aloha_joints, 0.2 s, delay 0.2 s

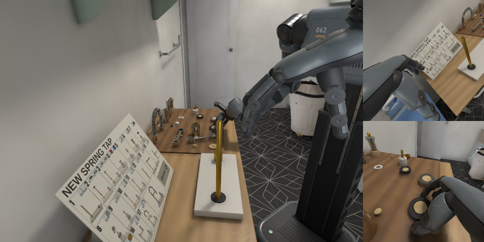R joints -29 12 -9 109 -34 -94 156, 286 -447 23, 36 -35 -86, -75 -66 -4, 42, tips 17 5 123, 27 84 125, 6 44 74, -13 40 67. L joints 67 49 -31 73 86 -83 -25, 699 214 421, 1 0 -100, -57 82 -1, 96, tips 17 13 122, 29 -106 123, 6 -107 125, -18 -107 121. Torso joints 777. Base. Camera 983 374 570, -46 -78 -42, -85 53 -6
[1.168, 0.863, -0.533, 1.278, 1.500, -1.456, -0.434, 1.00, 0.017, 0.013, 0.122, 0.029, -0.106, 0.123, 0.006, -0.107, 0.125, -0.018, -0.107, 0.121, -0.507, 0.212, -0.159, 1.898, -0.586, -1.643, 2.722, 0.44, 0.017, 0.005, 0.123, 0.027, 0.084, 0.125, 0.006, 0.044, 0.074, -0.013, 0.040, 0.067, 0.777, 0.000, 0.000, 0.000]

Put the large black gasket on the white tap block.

[1.170, 0.861, -0.534, 1.276, 1.499, -1.457, -0.434, 1.00, 0.017, 0.013, 0.122, 0.029, -0.106, 0.123, 0.006, -0.107, 0.125, -0.018, -0.107, 0.121, -0.503, 0.212, -0.159, 1.889, -0.587, -1.645, 2.724, 0.26, 0.017, 0.011, 0.123, 0.027, 0.082, 0.125, 0.006, 0.043, 0.075, -0.013, 0.040, 0.067, 0.777, 0.000, 0.000, 0.000]
